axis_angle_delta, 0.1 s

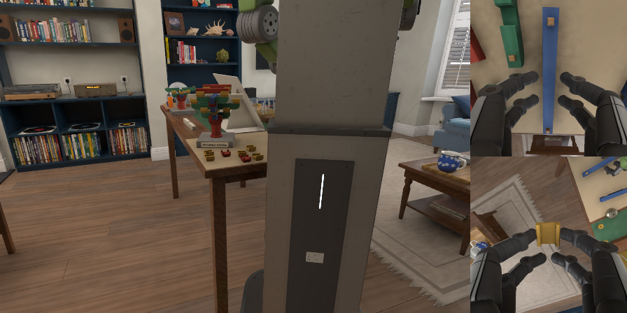R 618 -331 1199, 0 0 -100, -6 100 0, 26, tips 18 -21 146, 18 21 146, -18 11 144, -18 -11 143. L 428 -103 858, 0 0 -100, 87 50 0, 28, tips 18 22 146, 18 -21 147, -18 -21 147, -18 22 147. Base. Camera -827 106 1158, 93 16 -33, 16 -99 -1

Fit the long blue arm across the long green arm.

right position: 0.0 0.0 0.0; gripper: 1.1; thumb: 0.0 0.6 -0.2; index: 0.0 -0.9 -0.3; middle: 0.0 0.1 0.0; ring: 0.0 -0.1 0.0
left position: 0.2 -0.3 -1.0; rotation: -0.15 -0.28 0.95 0.2; gripper: 2.7; thumb: 0.0 0.0 0.0; index: 0.0 0.0 0.0; middle: 0.0 0.0 0.0; ring: 0.0 0.0 0.0
base: 0.0 0.0 0.0
